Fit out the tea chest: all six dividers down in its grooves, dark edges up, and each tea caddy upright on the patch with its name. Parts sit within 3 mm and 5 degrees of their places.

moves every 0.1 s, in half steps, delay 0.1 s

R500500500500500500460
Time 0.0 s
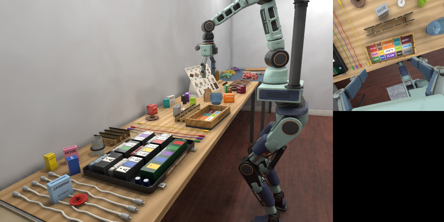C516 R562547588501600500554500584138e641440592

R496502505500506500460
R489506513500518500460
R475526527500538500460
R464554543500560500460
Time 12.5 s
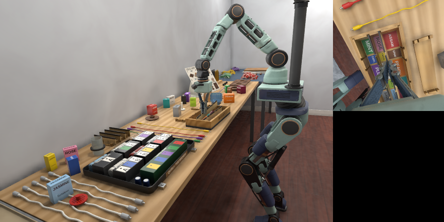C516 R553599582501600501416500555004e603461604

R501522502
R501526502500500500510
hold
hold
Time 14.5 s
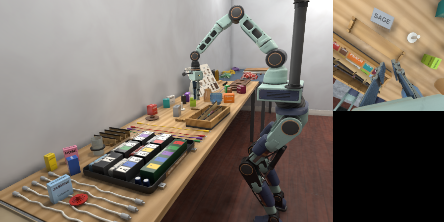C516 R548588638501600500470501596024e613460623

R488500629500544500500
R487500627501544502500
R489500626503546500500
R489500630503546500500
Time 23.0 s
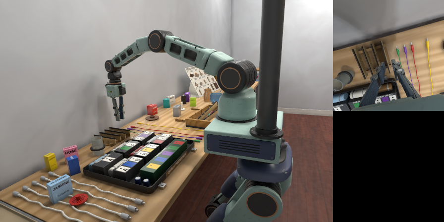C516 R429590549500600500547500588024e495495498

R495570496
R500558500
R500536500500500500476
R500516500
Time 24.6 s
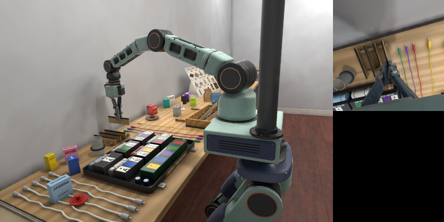C516 R428589548500600500547500588003e496492497

R595488540
R611500549499502498500
R618500551
R619500550500502500500
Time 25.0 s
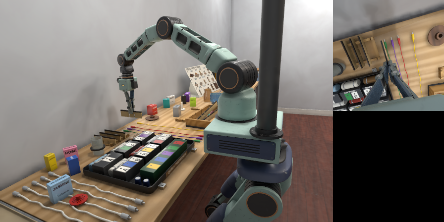C516 R448583557500600500548500588003e507480500

R620500552500502500500
R620500552
R619500553500502497500
R620500552500504497500
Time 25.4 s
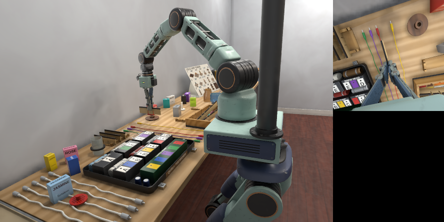C516 R471583566499600500549500587003e521473504

R620498552
R620500552
R619500550500502500500
R616500550
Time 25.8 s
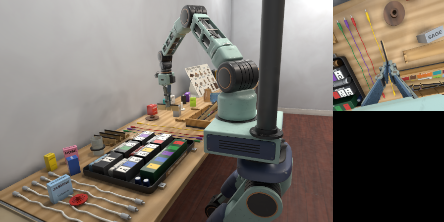C516 R501583579500600500550500586003e533471509

R618500551502502499500
R618500551
R619500550500502497500
R619500550
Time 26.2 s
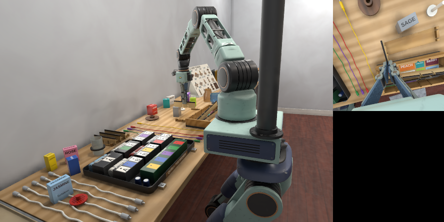C516 R527583590500600500552500586003e545473514

R618502551500502500500
R620500552
R619502550502502499500
R611512546502502499500
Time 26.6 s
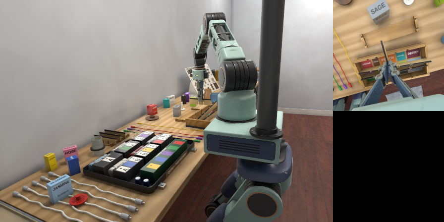C516 R553583601500600499553501585003e557480520

R598526541502502499500
R571536531
R543536519
R519522509
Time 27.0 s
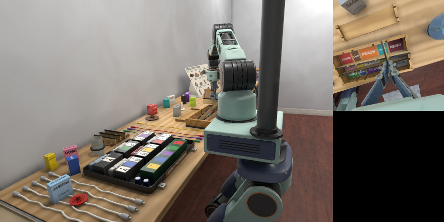C516 R574588609500600500554500584003e567491526

R509508506
hold
hold
R507482507
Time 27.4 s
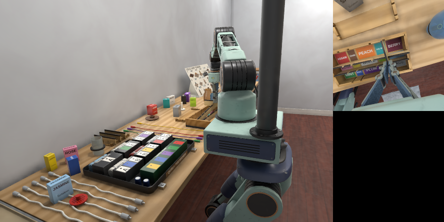C516 R575590609499600499553501585003e568494527

R505458507
R494434502
R473428490
R444448476
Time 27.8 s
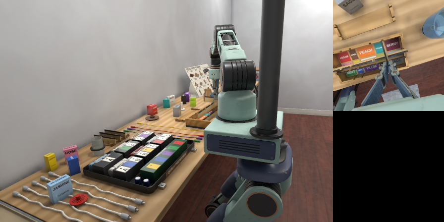C516 R576584610500600500554500584003e568490525

R418480465
R395498456
R382500451
R377498448498498501500
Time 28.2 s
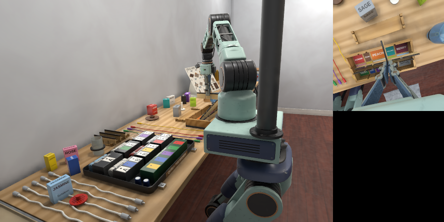C516 R559576603501600501554499584003e560479519

R377498448
R378500449500498500500
R377500448
R379500446498498501500
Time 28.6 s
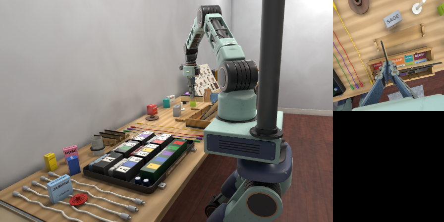C516 R532575592501600501553499585003e547471513

R377500448
R378500449
R378500449
R377500448500498500500
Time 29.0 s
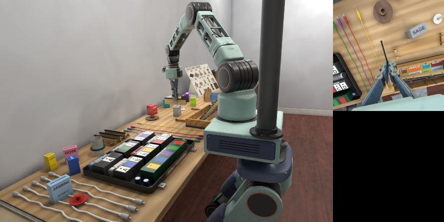C516 R506575581501600500552499585003e535468507

R377500448
R377500448
R378500449500498503500
R378500449
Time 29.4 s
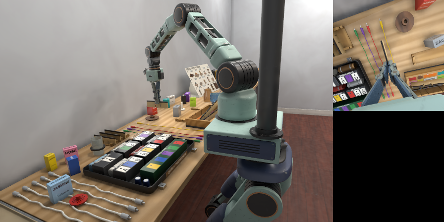C516 R479575570501600500551499586003e523470503

R380502448
R380512448500498500500
R377526448
R386556451
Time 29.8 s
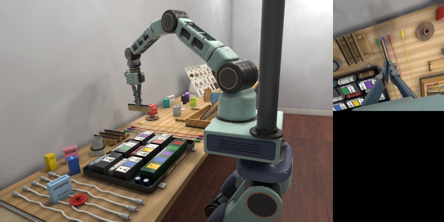C516 R452576559501600500550499587003e509477499

R401580457501498502500
R426574469
R453552482
R478524493
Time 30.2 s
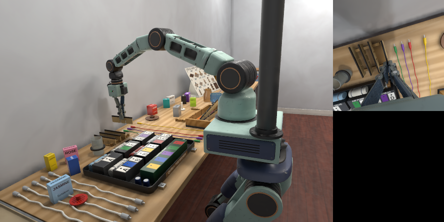C516 R431590550502600500549499587003e495493498

hold
hold
hold
hold
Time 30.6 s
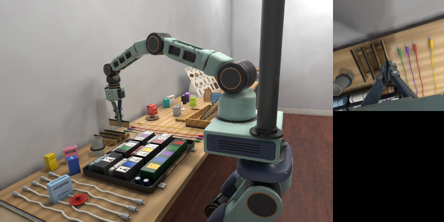C516 R428593549501600501549499587003e494496497

hold
R498518497498498501500
R495534493498496501500
R495538496
R497528500
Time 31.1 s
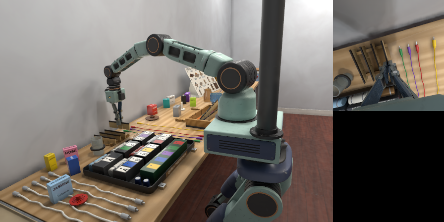C516 R428597548501600500548500588003e493498498

R500518500
hold
hold
R500498500
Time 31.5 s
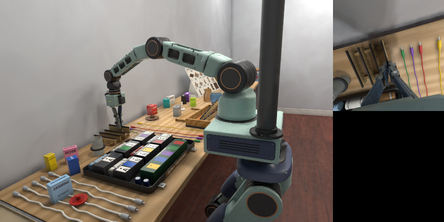C516 R427601548500600500548500588003e492500498

R500500500
R500506500
R500514500499500498500
R498516501
R500514500
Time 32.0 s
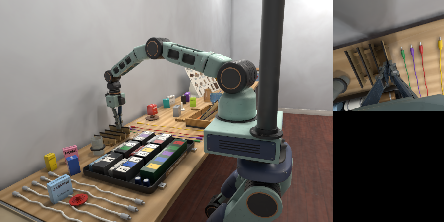C516 R427602548501600500548500588003e492502499

R500510500
R500508500500500500510
R500506500
hold
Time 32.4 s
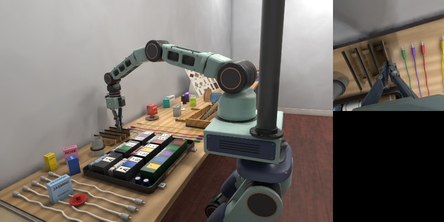C516 R427605548501600499548500588007e492504499

hold
R500498500
R500484500
R500464500500502500508
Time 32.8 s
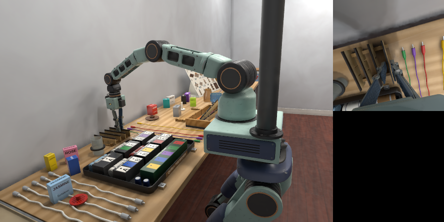C516 R427605548501600499548500588016e492504499

R507434503501504502500
R522416507498506501500
R549426517498516501500
R574452528501528502500
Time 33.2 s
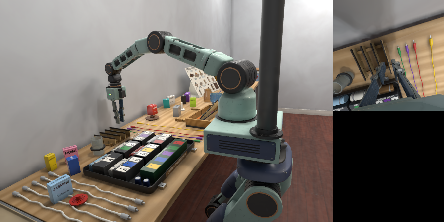C516 R430590549500600499551501586024e495495498

R596478535501536502500
R614492539501540502500
R622500544501542502500e563446512
R619500543501544502500
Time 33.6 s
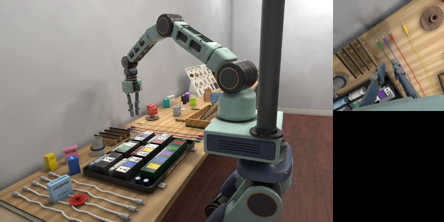C516 R453586557498600501573500569024e506479498

R620500545501544502500
R621500542503542500500
R619500540503542500500
R621500542502544499500
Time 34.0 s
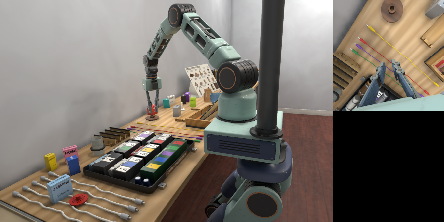C516 R479586566497600504591501541024e518470500

R619500543502544499500
R619498543503542500500
R622500544503542500500
R622500544502542499500
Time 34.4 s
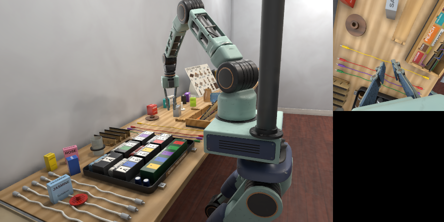C516 R505586575498600506600501509024e528466502

R619500543503544500500
R621500542504544499500
R623500542503544498500
R618500541503542498500
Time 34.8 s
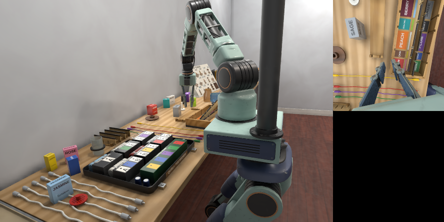C516 R532586584500600508597501476024e536466506

R611500539503538498500
R599500533503536498500
R572500525502526499500
R540502515502514499500
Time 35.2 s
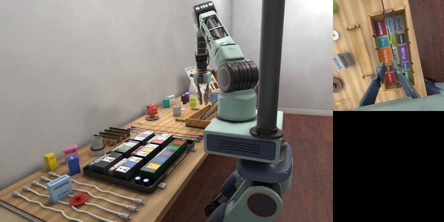C516 R554586591504600509587501450024e543469511

R520500508502508499500
hold
hold
hold
R507488507500498497500
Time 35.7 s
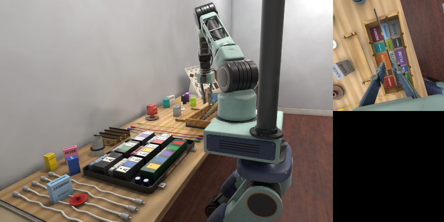C516 R558586593505599509584501446024e545471512

R516480516500496497500
R520488518500496497500
R519506516500496497500
R510532510
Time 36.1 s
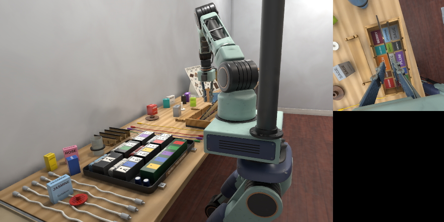C516 R561583595506599510585500447024e546471513

R502552503
R500556500
R500548500
R500534500
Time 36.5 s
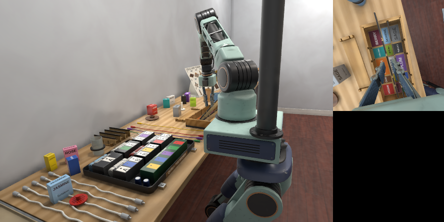C516 R562591596507599510586499448024e546476517

R500524500
R500512500
R500504500
hold
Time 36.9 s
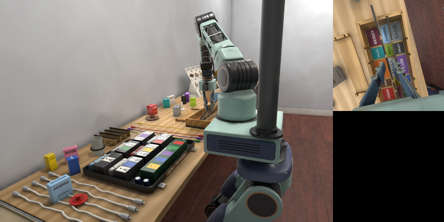C516 R562598597507599510586499448024e546479518

R500500500500500500476
hold
hold
hold
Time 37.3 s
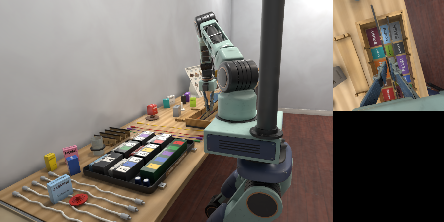C516 R562598597507599510586499448014e546479519

hold
hold
R500490500
R500474500
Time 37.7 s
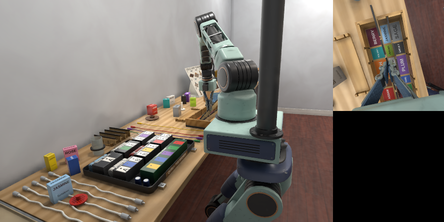C516 R562598597507599510586499448003e546479519

R499450498
R499430498
R494440495495502503500
R486478490487504509500
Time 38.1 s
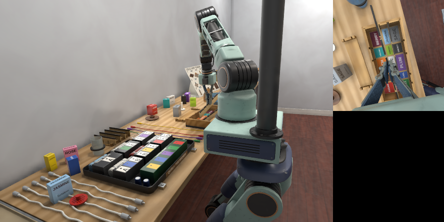C516 R562587596506599510586500448003e546474515

R485516489484504509500
R489536491487502506500
R492530496493502505500
R497514500
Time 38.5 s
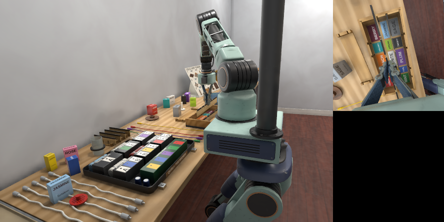C516 R559590594501600500584499446003e548477517

hold
hold
R500514500501500502500
R500528500500502503500
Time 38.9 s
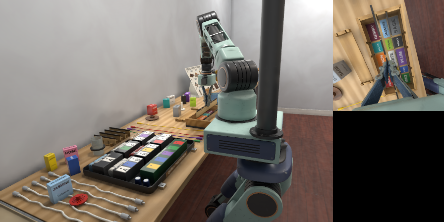C516 R559591594500600500584500446003e548478518

R500536500
R500538500
R500540500
R500538500
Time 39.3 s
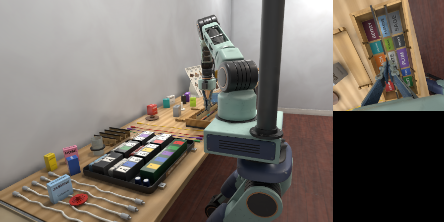C516 R559599594499600499584501445003e549482521

R500528500
R500516500
R500506500
hold
